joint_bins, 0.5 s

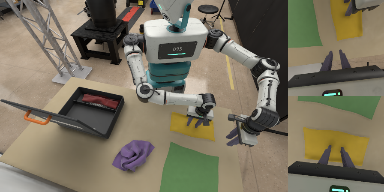R joints 73 -5 -86 74 -107 91 98, 424 93 17, 0 -1 -100, -35 -94 1, 40. L joints 84 35 -86 74 85 -89 -73, 562 232 82, 0 0 -100, -93 37 -1, 28. Torso joints 395. Base. Camera 746 -230 780, -61 4 -79, 10 99 -2

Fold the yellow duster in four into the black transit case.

126 127 126 125 127 125 127 80 128 128 128 127 128 128 127 56 128 128 128 128
